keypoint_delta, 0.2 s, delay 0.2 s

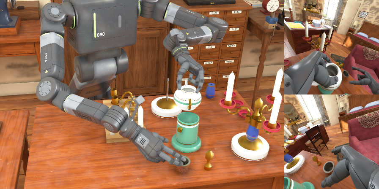R 111 764 931, 76 58 30, 37 0 -93, 96, tips 15 -11 123, 24 105 125, 7 105 125, -10 40 66, -21 39 59. L 174 630 1120, -27 62 -74, -94 -1 34, 31, tips 14 -16 124, 13 -80 125, 6 -45 63, -10 -43 56, -22 -41 51. Camera 856, 1 51 86, 100 -1 0

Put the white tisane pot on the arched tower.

R498509497503500494498499501i500500500m500500500r500500500l500500500 L505514470512498495483498504t502471493i504530493m500500500r500500500l500500500
